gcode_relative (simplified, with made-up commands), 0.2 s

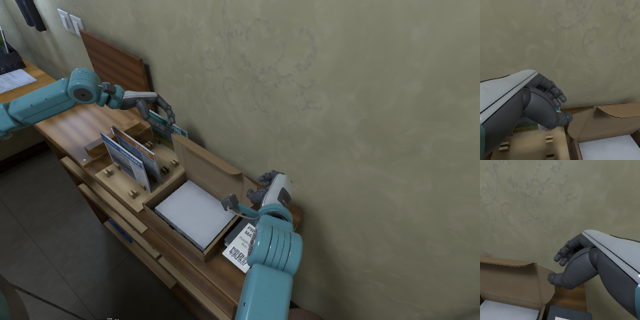R 648 -165 242, 18 69 -70, 97 -3 22, 26, tips 14 27 124, 21 67 125, 4 68 125. L 625 187 226, 22 -67 -71, -95 -31 0, 23, tips 16 -27 124, 21 -66 126, 4 -65 125. Base. Camera 350 -372 700, 51 47 -72, 72 -70 6

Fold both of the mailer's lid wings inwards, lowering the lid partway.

T1 G91 G1 X14.8 Y-3.6 Z-8.9 A0.5 B6.7 C0.0 S25.8
T2 G91 G1 X0.0 Y0.0 Z0.0 A0.0 B0.0 C0.0 S23.4
